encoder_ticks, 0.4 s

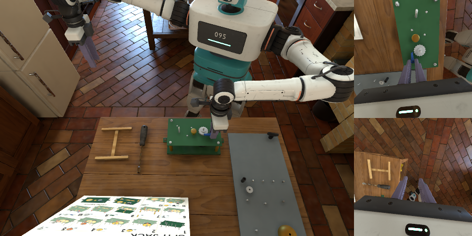R joints 132 62 -112 81 -74 108 -101, 450 -441 280, 0 0 -100, -88 -48 0, 40. L joints 107 33 -105 103 -77 82 7, 445 129 117, 0 0 -100, -86 -51 0, 13. Torso joints 373. Base. Camera 844 210 812, -47 -30 -83, -49 87 -3
3549,2758,772,2967,1207,3280,898,40,3268,2427,859,3218,1170,2985,2131,13,373,0,0,2048

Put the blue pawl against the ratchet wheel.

3549,2758,772,2967,1207,3280,898,40,3259,2426,854,3222,1161,2975,2136,0,373,0,0,2048
